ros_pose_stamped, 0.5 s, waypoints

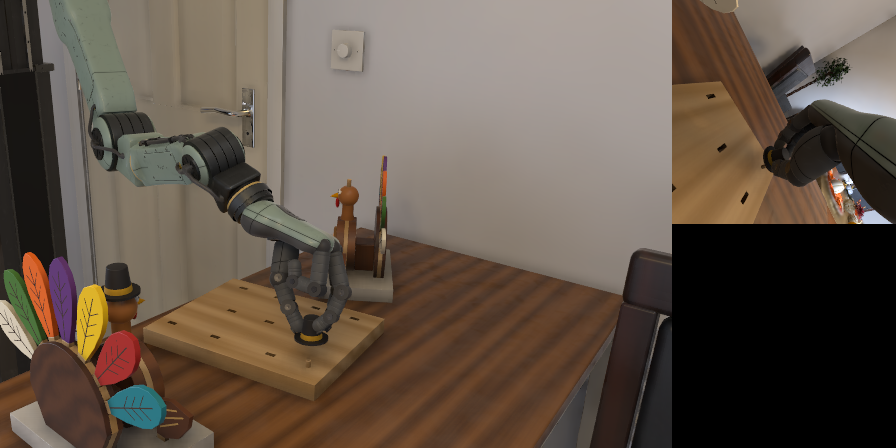R 720 -438 85, 19 -38 -91, 98 2 20, 15, tips 20 38 148, 31 73 150, 8 71 150, -14 49 71. Camera 925 -1184 477, -22 92 -32, 97 24 4
pose: {position: {x: 0.7198, y: -0.4381, z: 0.0853}, orientation: {x: 0.698, y: 0.682, z: -0.065, w: 0.208}}
gripper: {position: 0.0155}
thumb: {thumb_x: 0.0196, thumb_y: 0.0375, thumb_z: 0.1484}
index: {index_x: 0.0307, index_y: 0.0729, index_z: 0.1501}
middle: {middle_x: 0.0077, middle_y: 0.0714, middle_z: 0.1496}
ring: {ring_x: -0.0137, ring_y: 0.0495, ring_z: 0.0709}

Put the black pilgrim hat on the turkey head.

pose: {position: {x: 0.7107, y: -0.3376, z: 0.1352}, orientation: {x: 0.710, y: 0.669, z: -0.068, w: 0.209}}
gripper: {position: 0.0006}
thumb: {thumb_x: 0.0215, thumb_y: 0.0553, thumb_z: 0.1430}
index: {index_x: 0.0290, index_y: 0.0629, index_z: 0.1470}
middle: {middle_x: 0.0073, middle_y: 0.0622, middle_z: 0.1458}
ring: {ring_x: -0.0137, ring_y: 0.0512, ring_z: 0.0671}
